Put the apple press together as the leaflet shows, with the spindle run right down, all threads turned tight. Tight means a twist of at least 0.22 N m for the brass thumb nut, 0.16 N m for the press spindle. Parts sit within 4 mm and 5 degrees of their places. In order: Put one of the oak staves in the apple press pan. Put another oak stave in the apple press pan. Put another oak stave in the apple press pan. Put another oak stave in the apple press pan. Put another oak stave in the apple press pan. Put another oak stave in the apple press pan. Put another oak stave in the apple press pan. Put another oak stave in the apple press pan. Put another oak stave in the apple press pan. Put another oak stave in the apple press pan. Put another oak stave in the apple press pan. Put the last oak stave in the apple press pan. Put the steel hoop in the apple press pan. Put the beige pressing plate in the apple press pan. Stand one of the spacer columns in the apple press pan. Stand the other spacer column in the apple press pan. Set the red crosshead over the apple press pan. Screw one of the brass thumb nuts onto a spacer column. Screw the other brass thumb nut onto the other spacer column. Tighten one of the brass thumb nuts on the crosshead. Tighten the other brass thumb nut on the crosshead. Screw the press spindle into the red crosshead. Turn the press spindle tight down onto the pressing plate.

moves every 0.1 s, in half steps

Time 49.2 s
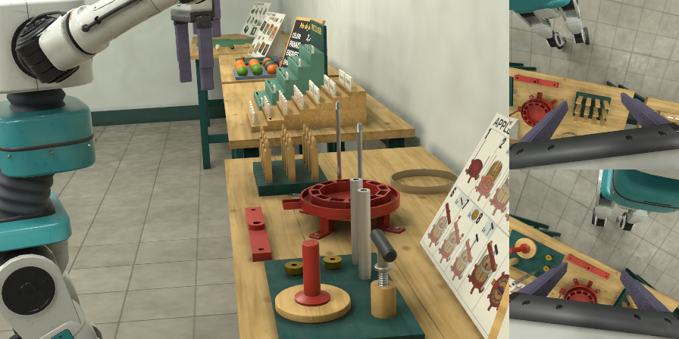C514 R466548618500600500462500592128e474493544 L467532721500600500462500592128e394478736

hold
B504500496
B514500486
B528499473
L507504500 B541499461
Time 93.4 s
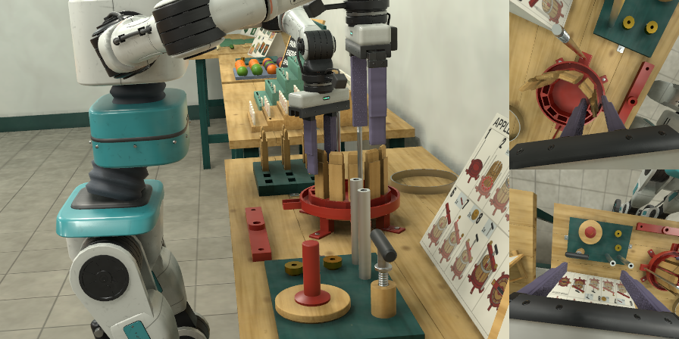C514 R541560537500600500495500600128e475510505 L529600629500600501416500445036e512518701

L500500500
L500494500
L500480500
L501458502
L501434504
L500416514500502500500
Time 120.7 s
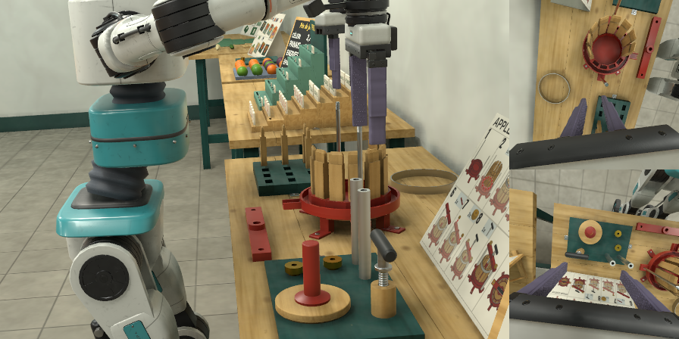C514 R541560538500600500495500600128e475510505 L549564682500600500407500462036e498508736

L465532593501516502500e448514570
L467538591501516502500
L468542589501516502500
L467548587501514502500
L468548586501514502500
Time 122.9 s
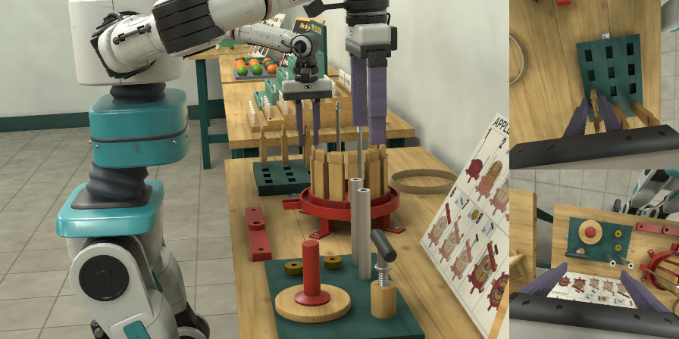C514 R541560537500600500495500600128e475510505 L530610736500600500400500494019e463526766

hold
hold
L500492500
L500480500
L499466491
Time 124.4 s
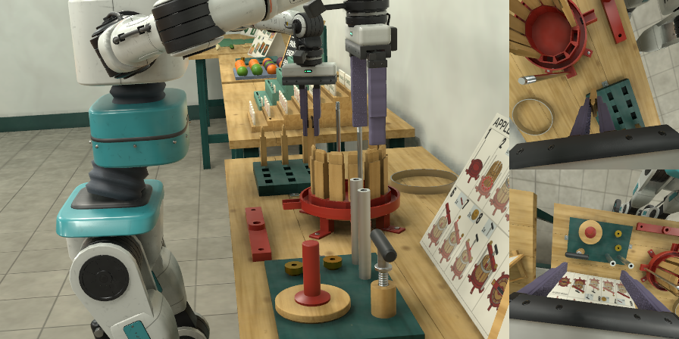C514 R541560537500600500495500600128e475510505 L529594691500600501402499521015e484521753

L499482397497518499500
L499484397499518498500
L498482396500518500500
L499482400498516501500
L498486410497514499500e541488432
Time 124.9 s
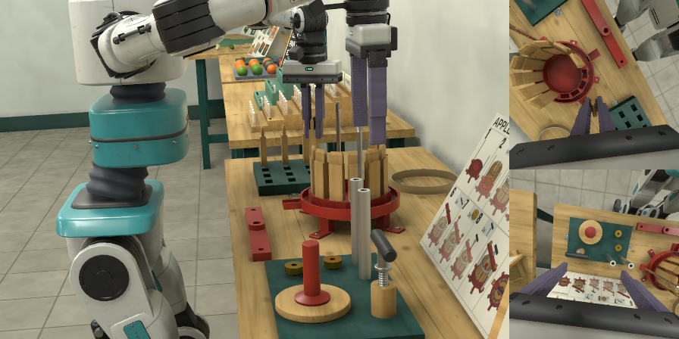C514 R541560537500600500495500600128e475510505 L528589663499600501407499537015e501519734

L500492421499514498500
L500500428499514498500
L498510443498510501500
L499518469
L501518490499502498500
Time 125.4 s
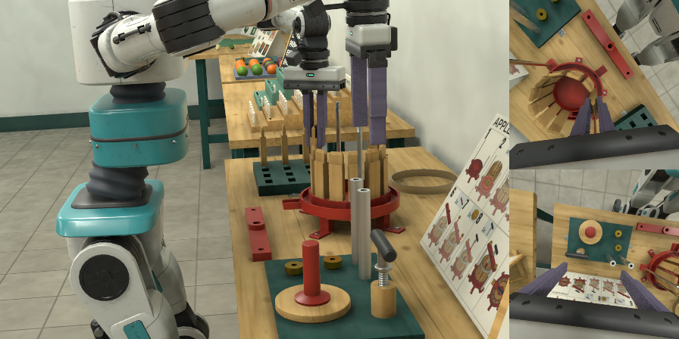C514 R541560537500600500495500600128e475510505 L528591648499600500410499544015e507519720

hold
hold
hold
L500506500
L498514501
L498516501498500501500
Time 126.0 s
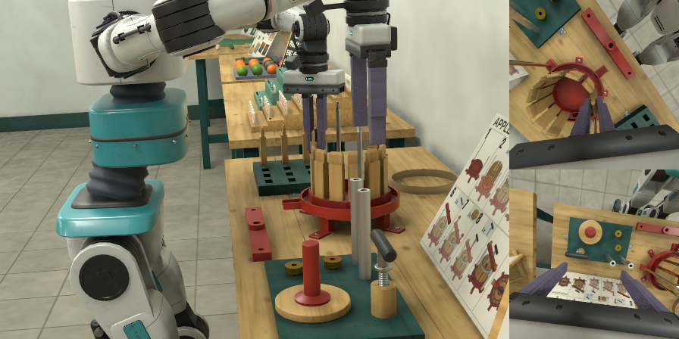C514 R541560537500600500495500600128e475510505 L528593648500600500411500545015e507520720

L501516502
L501520502
L500524500
L500524500
L500520500
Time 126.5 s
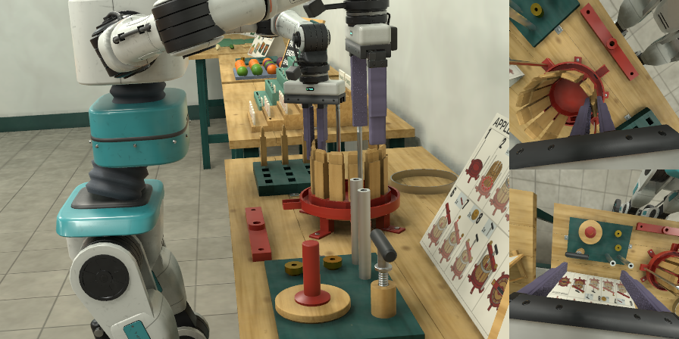C514 R541560537500600500495500600128e475510505 L528599648500600499411500545015e507524721

L500510500
hold
L500502500
hold
L500502500500500500521
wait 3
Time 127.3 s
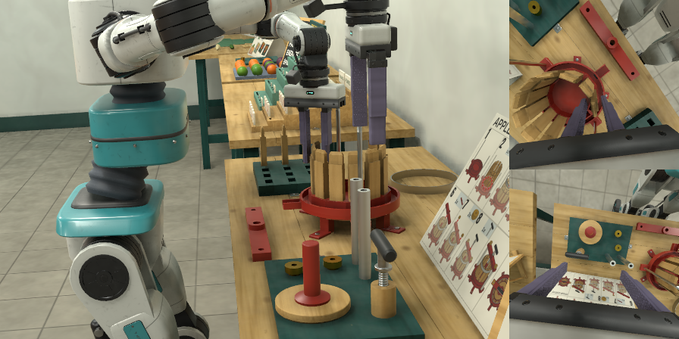C514 R541560537500600500495500600128e475510505 L528600649500600500411500545036e507524720

hold
hold
L499498498
L500488500
L500472500
L500446500
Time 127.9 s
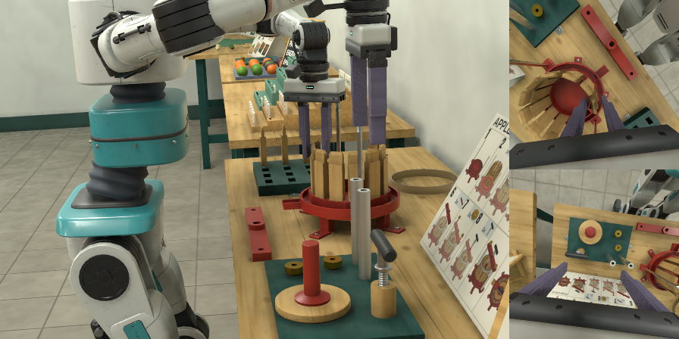C514 R541560537500600500495500600128e475510505 L528596648500600499411500545036e507523721

L499424503
L497408509500498500500
L495402518500496500500
L492404534501494502500
L485414550501494502500e473454539
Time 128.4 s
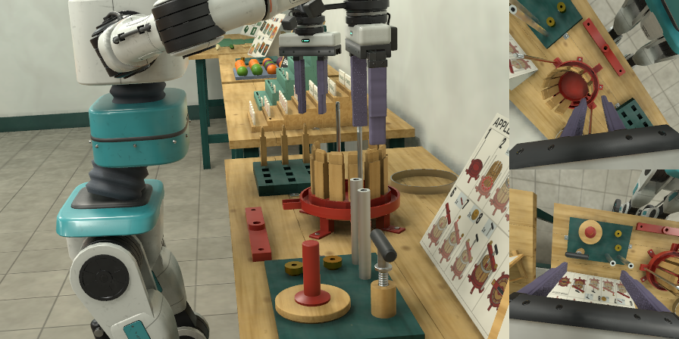C514 R541560537500600500495500600128e475510505 L527570654500600499409500542036e505511725

L478440572501490502500
L473468590501488502500
L471494598500486500500
L470510599501484502500
L470520599501484502500
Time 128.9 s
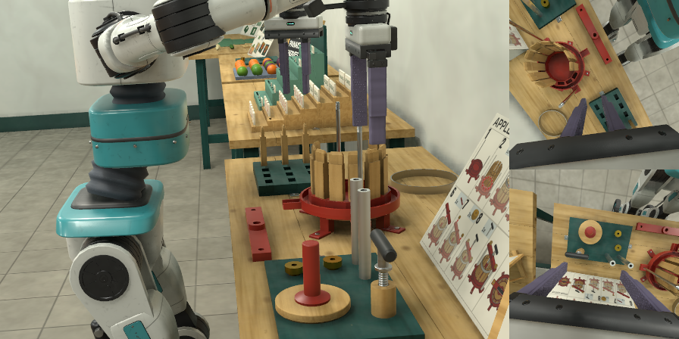C514 R541560538500600500495500600128e475510505 L519565680500600499405500530036e490509746

L471524598501486502500
L473528597501486502500e422522564
L472532595501486502500e414518559
L471534594503486501500
L472536595503486501500
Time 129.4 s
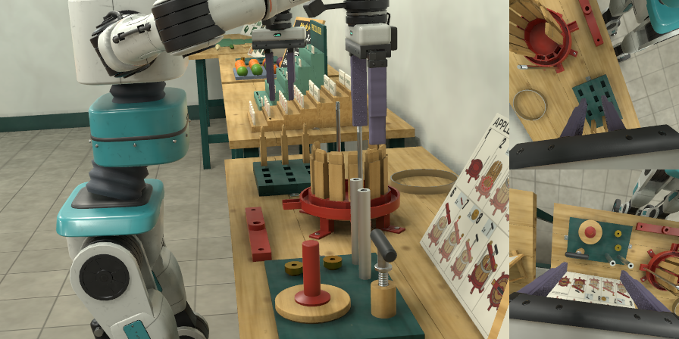C514 R541560537500600500495500600128e475509505 L511574706500600499401500517036e467516764

L472536595501486502500
L471536594501486502500
L473536593503486501500
L473538593502486499500
L473542593500486500500
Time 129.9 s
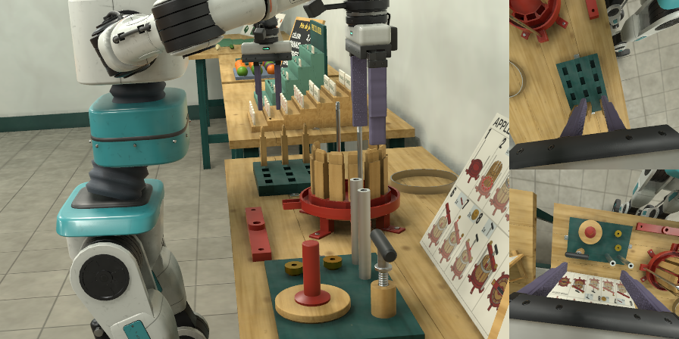C514 R541560537500600500495500600128e475510505 L504584733500600499400500503036e441522771

L475550589501486502500
L479564577503488501500
L482576560502490499500
L490578535
L496572515
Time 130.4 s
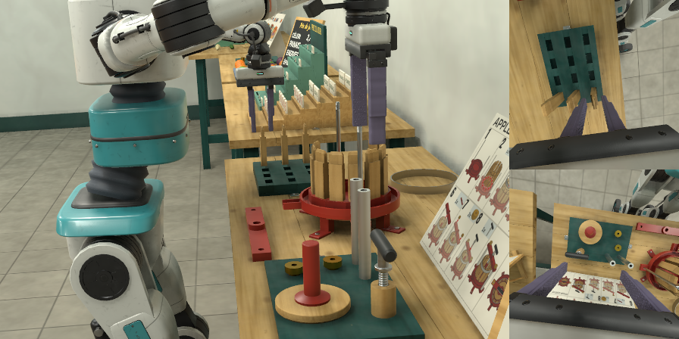C514 R541560538500600500495500600128e475510505 L499604749500600499400500495036e428523771

L499554503
L500534500
L500516500
L500504500500498500500
hold
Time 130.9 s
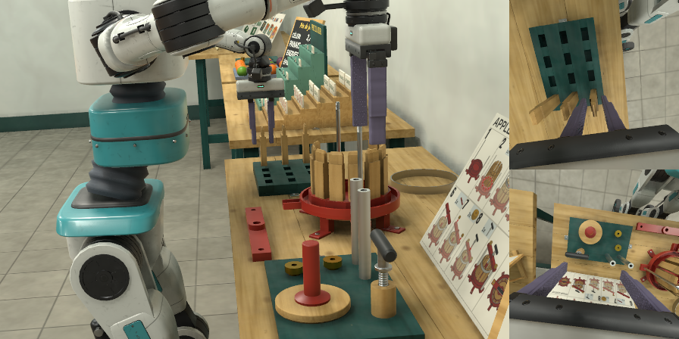C514 R541560537500600500495500600128e475509505 L499610749500600500400500494036e430523771

hold
L500500500500500500464
hold
hold
hold
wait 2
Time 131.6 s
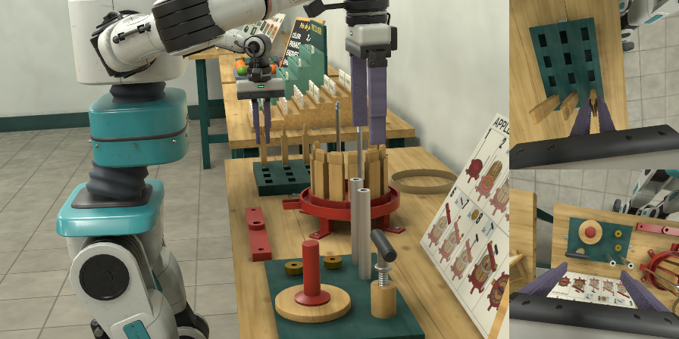C514 R541560537500600500495500600128e475509505 L499610749500600500400500494015e430523771

L500492500
L500480500
L504460495
L511436491500498500500
L528430477500490500500
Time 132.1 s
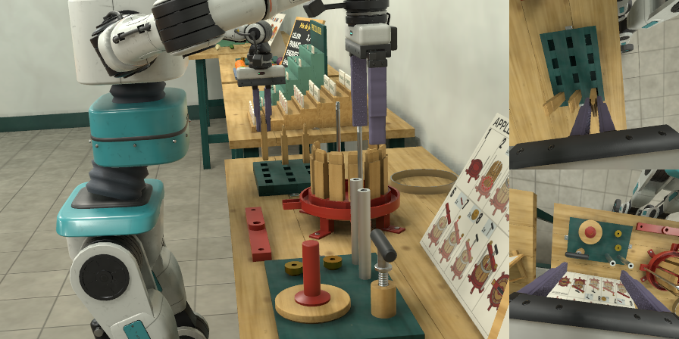C514 R541560537500600500495500600128e475509505 L501599748500600500400500492015e429523771

L549440455500482500500
L567458439501478502500
Re500502500 L576476430501474502500e604494491
L578490429500474500500
L579492431499474498500
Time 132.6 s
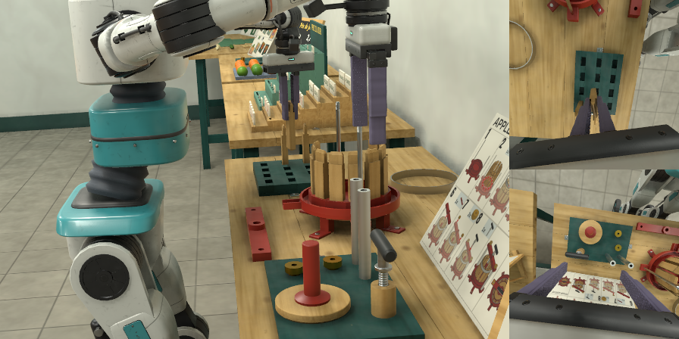C514 R541560537500600500495500600128e475510505 L520591730499600500405499470015e453522769

L577494428499472498500
L578494426499472498500
L576494426501474497500e589490453
L573494425501472497500
L571492422499472498500
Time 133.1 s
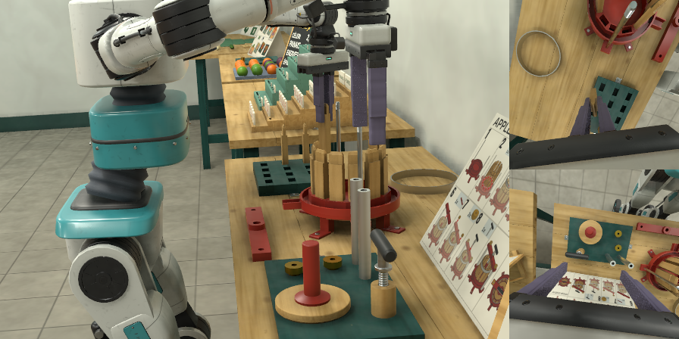C514 R541560537500600500495500600128e475511505 L539590711499600500415499447015e480520757

L567494417499472498500
L558494411501472497500
L549494407501470497500
L537494404499470498500
L524496398499472498500
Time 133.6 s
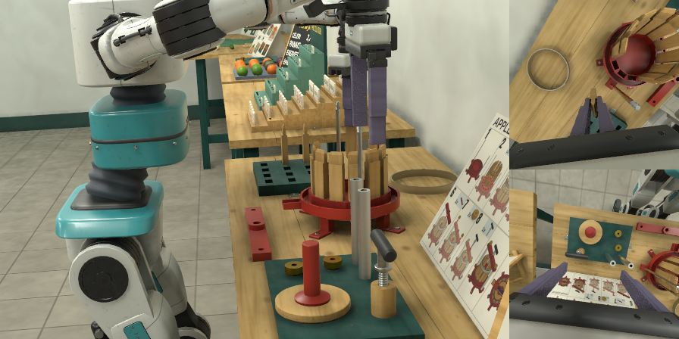C514 R541560537500600500495500600128e475510505 L554588683499600500435499424015e499519737

L510496400499474498500
L500496406499476498500
L494500415500478500500
L494506422500480500500
L496514443499484498500
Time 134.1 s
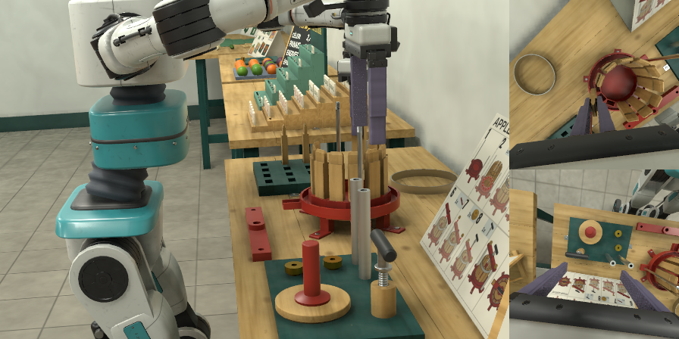C514 R541560537500600500495500600128e475510505 L554588659499600500453500412015e508519719

L497522471499492498500
L499520488
hold
hold
hold
L499506503
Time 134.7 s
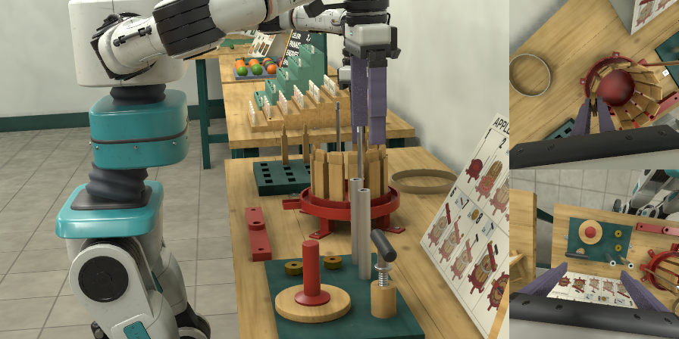C514 R541560537500600500495500600128e475510505 L554591656500600500455500411015e509521717

L499514503
L500516500
L500516500
L500520500
L500524500
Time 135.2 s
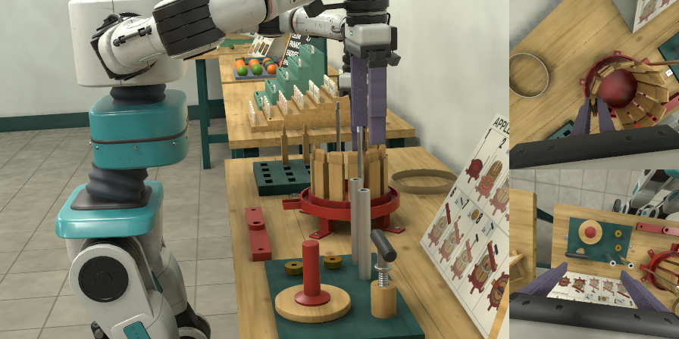C514 R541560537500600500495500600128e475510505 L554595657500600500455500411015e509523717

L500524500
L500518500
L500510500
hold
hold
L500500500500500500521
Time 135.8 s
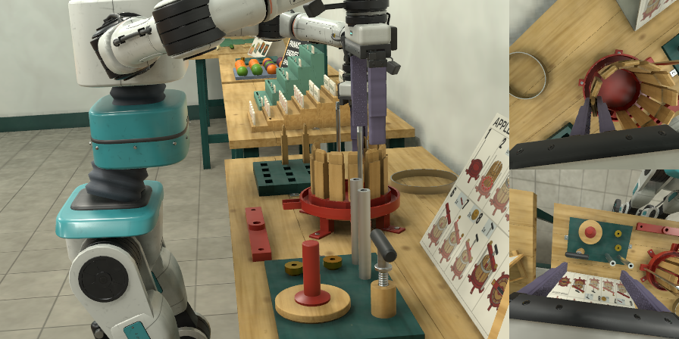C514 R541560537500600500495500600128e475510505 L554600657500600500455500411015e509525717

hold
hold
hold
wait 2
L500498500
L500488500
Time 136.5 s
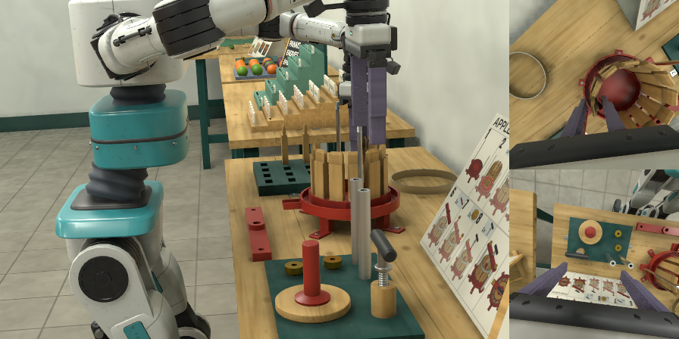C514 R541560537500600500495500600128e475510505 L554600657500600500455500411036e509525717

L500470500
L499442503
L498418508500502500500e497454507
L492406520500506500500e492448517
L486402533500512500500e486452529
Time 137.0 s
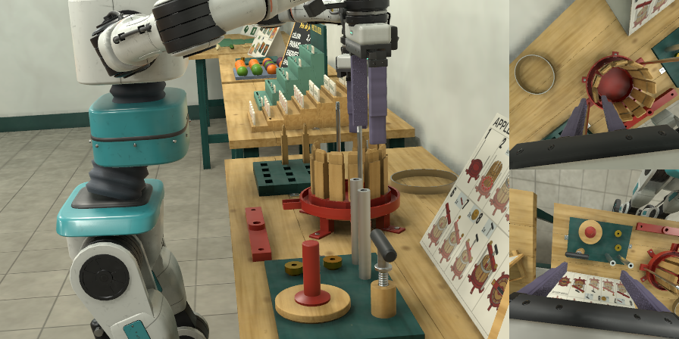C514 R541560537500600500495500600128e475510505 L553582659500600500453500412036e507516719

L477410552501518502500e479460540
L469422566501522502500e470464553
L465442581501526502500
L462462590501530502500
L459484597501532502500
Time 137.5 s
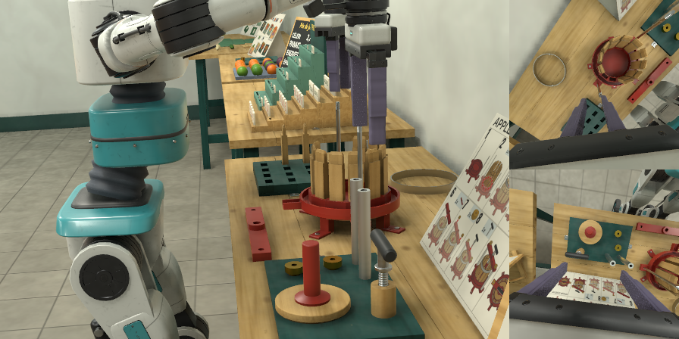C514 R541560537500600500495500600128e475510505 L544563678500600500435500424036e498508736

L457502601501532502500
L455518599501532502500
L459528597501532502500
L460534596501530502500
L459540594499528503500
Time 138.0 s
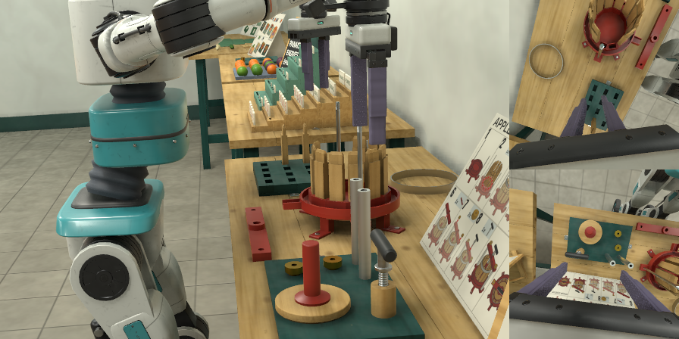C514 R541560537500600500495500600128e475510505 L533568706501600500415501448036e479514757

L460544591501528502500
L460546591501530502500
L462548590501530502500
L460548589500528500500
L460550589500528500500
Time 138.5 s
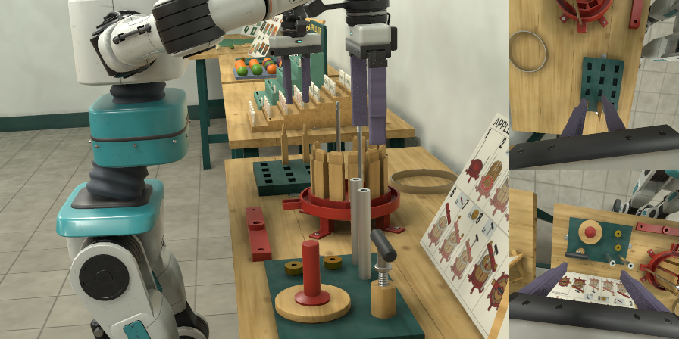C514 R541560537500600500495500600128e475510505 L522581731500600500404500473036e457521768

L463556585500528500500
L469568573503524501500
L476580562503520501500
L485584539500512500500
L492580517500504500500
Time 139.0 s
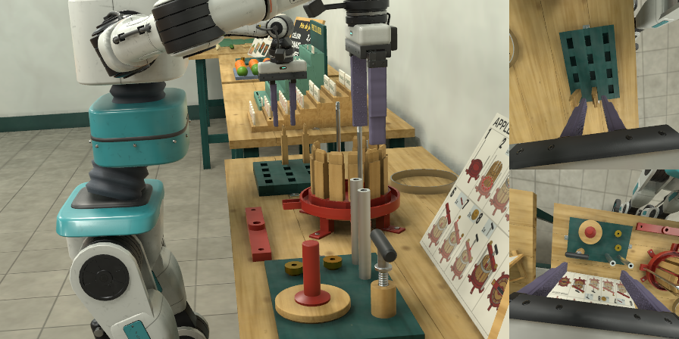C514 R541560537500600500495500600128e475510505 L514601749500600500400500494036e443524771

L498560504
L500536500
L500516500
hold
hold
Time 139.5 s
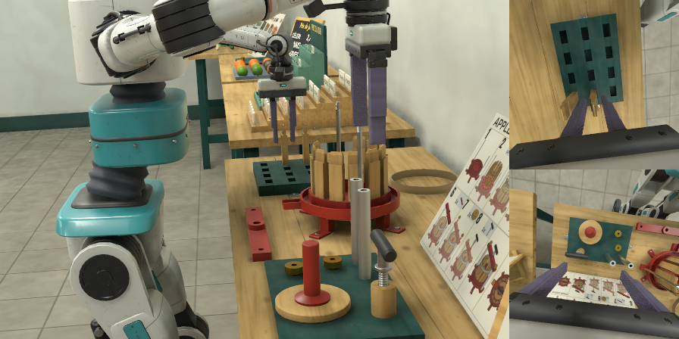C514 R541560537500600500495500600128e475510505 L514610750500600500400500494036e444525771

hold
L500500500500500500464
hold
hold
hold
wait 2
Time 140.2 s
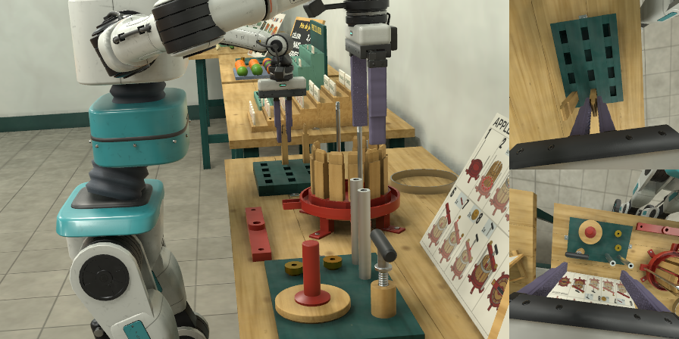C514 R541560537500600500495500600128e475510505 L514610750500600500400500494015e444525771

L502494499
L500482500
L502468492500504500500
L504454478500508500500
L510454457500514500500
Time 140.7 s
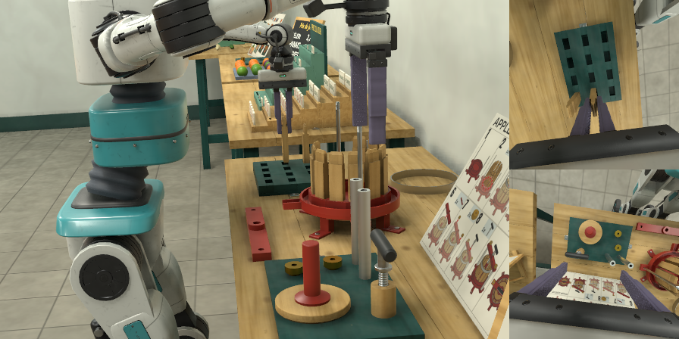C514 R541560538500600500495500600128e475510505 L515602747500600500400500498015e444525771

Re500502500 L515468440500518500500e531492496
L518482426500524500500
L522484414500528500500
L521486405498530501500
L522486404498530501500
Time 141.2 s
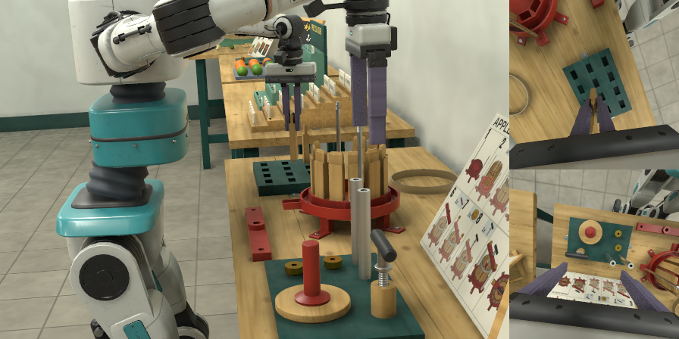C514 R541560537500600500495500600128e475510505 L520597724500600501403500523015e457524768

L522484404500530500500
L521484402499530498500e574492467
L523484401497532499500e576492462
L523484401498532501500e577494454
L524484402500532500500e574492449
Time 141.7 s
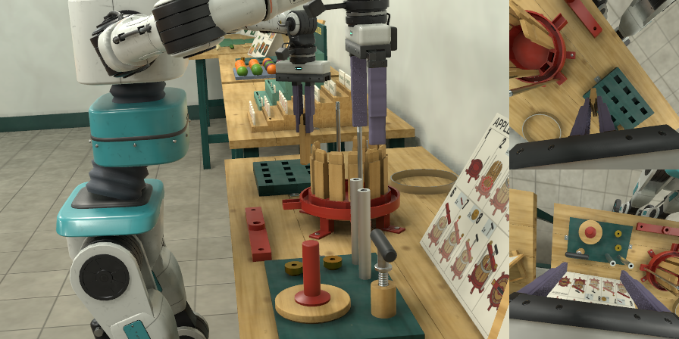C514 R541560537500600500495500600128e475510505 L526593696499600500414499551015e479523757

L522484404499532498500
L521486402499530498500
L523484401499530498500
L522486406498530501500
L518486416498528501500
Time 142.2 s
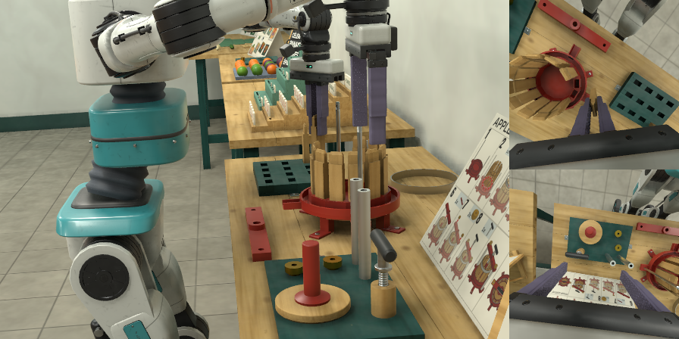C514 R541560537500600500495500600128e475510505 L532589670499600500433499574015e498521739

L517492424499524498500
L517500431499522498500
L513512448499516498500
L506520472499508498500
L502518492
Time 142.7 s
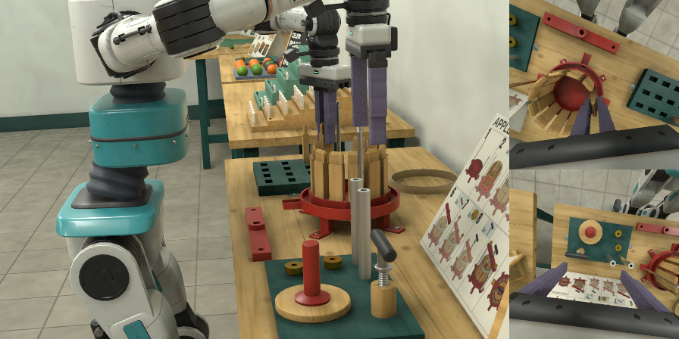C514 R541560537500600500495500600128e475510505 L535591656500600500445500583015e505522725

hold
hold
L500500500
hold
L500504500
L500510500
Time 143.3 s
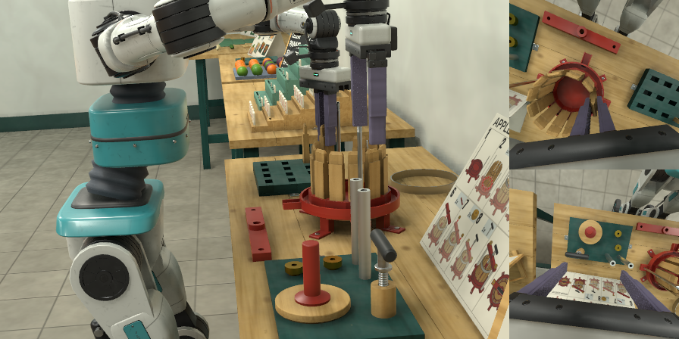C514 R541560537500600500495500600128e475510505 L535592656500600500445500583015e505523725

L499514498501502502500
L500516500
L500518500500500500500
L498522501
L498524501
